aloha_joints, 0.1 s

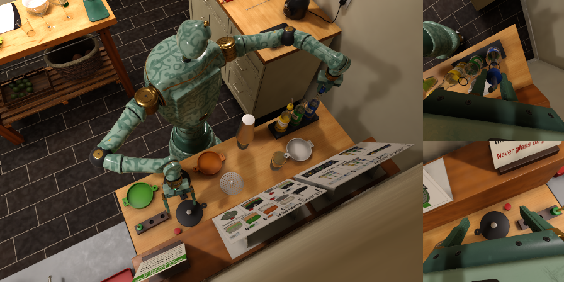R joints 86 77 -88 126 71 -91 -73, 478 -399 201, 58 -27 -77, -41 -91 1, 110. L joints 111 62 -97 67 137 -126 -3, 499 515 287, -3 3 -100, 79 61 -1, 29. Torso joints 375. Base. Camera 784 -475 1444, -34 28 -90, 65 76 0
[1.938, 1.084, -1.698, 1.175, 2.389, -2.196, -0.060, 0.26, 1.493, 1.352, -1.541, 2.205, 1.244, -1.586, -1.279, 1.00, 0.375, 0.000, 0.000, 0.000]

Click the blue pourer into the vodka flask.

[1.934, 1.058, -1.722, 1.170, 2.372, -2.220, -0.033, 0.00, 1.493, 1.352, -1.541, 2.205, 1.244, -1.586, -1.279, 1.00, 0.375, 0.000, 0.000, 0.000]
